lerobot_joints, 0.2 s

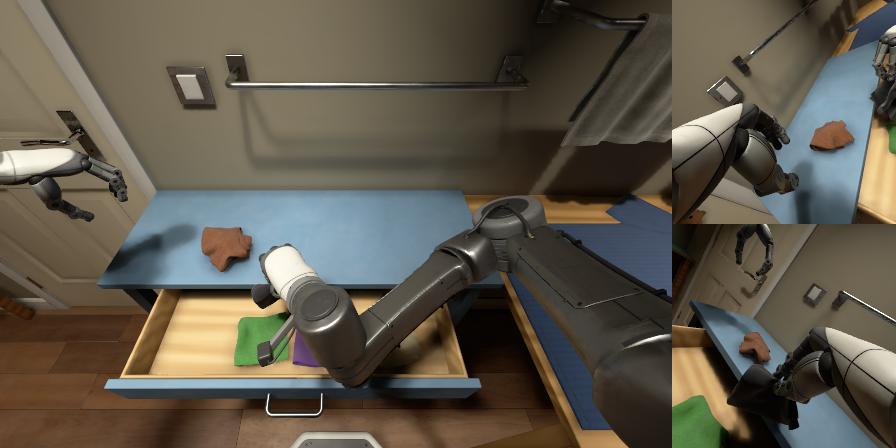R joints 66 23 -100 133 -9 -92 98, 434 120 926, 37 22 -90, 77 47 43, 1, tips 17 40 135, 26 55 136, 6 58 136, -11 52 132. L joints 108 110 -117 121 120 -30 -27, 528 447 1042, 13 -11 -99, -76 63 -17, 47, tips 13 -19 134, 25 -82 135, 7 -82 135, -11 -83 131. Torso joints 715. Base. Head 0 47. Camera 134 3 1413, 68 0 -73, 0 -100 0
{"right_j1.pos": 65.5, "right_j2.pos": 22.9, "right_j3.pos": -99.9, "right_j4.pos": 132.7, "right_j5.pos": -8.8, "right_j6.pos": -92.3, "right_j7.pos": 97.8, "right_grip.pos": 0, "right_thumb_x.pos": 16.7, "right_thumb_y.pos": 40.1, "right_thumb_z.pos": 135.4, "right_index_x.pos": 25.8, "right_index_y.pos": 55.4, "right_index_z.pos": 136.1, "right_middle_x.pos": 6.1, "right_middle_y.pos": 58.3, "right_middle_z.pos": 136.1, "right_ring_x.pos": -11.4, "right_ring_y.pos": 51.6, "right_ring_z.pos": 131.9, "left_j1.pos": 107.6, "left_j2.pos": 110.1, "left_j3.pos": -117.0, "left_j4.pos": 121.4, "left_j5.pos": 119.9, "left_j6.pos": -30.0, "left_j7.pos": -27.4, "left_grip.pos": 45, "left_thumb_x.pos": 13.4, "left_thumb_y.pos": -19.3, "left_thumb_z.pos": 134.1, "left_index_x.pos": 24.9, "left_index_y.pos": -82.0, "left_index_z.pos": 135.0, "left_middle_x.pos": 6.7, "left_middle_y.pos": -82.1, "left_middle_z.pos": 135.2, "left_ring_x.pos": -11.2, "left_ring_y.pos": -82.6, "left_ring_z.pos": 131.4, "t1.pos": 714.6, "forward.pos": 0.0, "left.pos": 0.0, "turn_left.pos": 0.0, "pan.pos": 0.0, "tilt.pos": 47.0}

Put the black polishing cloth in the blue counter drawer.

{"right_j1.pos": 67.6, "right_j2.pos": 22.4, "right_j3.pos": -100.6, "right_j4.pos": 130.6, "right_j5.pos": -8.9, "right_j6.pos": -82.2, "right_j7.pos": 95.9, "right_grip.pos": 0, "right_thumb_x.pos": 18.7, "right_thumb_y.pos": 56.1, "right_thumb_z.pos": 130.4, "right_index_x.pos": 23.7, "right_index_y.pos": 48.7, "right_index_z.pos": 133.4, "right_middle_x.pos": 5.9, "right_middle_y.pos": 52.3, "right_middle_z.pos": 133.4, "right_ring_x.pos": -11.4, "right_ring_y.pos": 51.3, "right_ring_z.pos": 131.7, "left_j1.pos": 107.6, "left_j2.pos": 110.2, "left_j3.pos": -116.9, "left_j4.pos": 121.4, "left_j5.pos": 120.0, "left_j6.pos": -30.1, "left_j7.pos": -27.4, "left_grip.pos": 45, "left_thumb_x.pos": 13.0, "left_thumb_y.pos": -19.5, "left_thumb_z.pos": 134.0, "left_index_x.pos": 24.9, "left_index_y.pos": -82.1, "left_index_z.pos": 135.0, "left_middle_x.pos": 6.7, "left_middle_y.pos": -82.2, "left_middle_z.pos": 135.2, "left_ring_x.pos": -11.1, "left_ring_y.pos": -82.7, "left_ring_z.pos": 131.4, "t1.pos": 713.9, "forward.pos": 0.0, "left.pos": 0.1, "turn_left.pos": 0.0, "pan.pos": -0.2, "tilt.pos": 47.1}
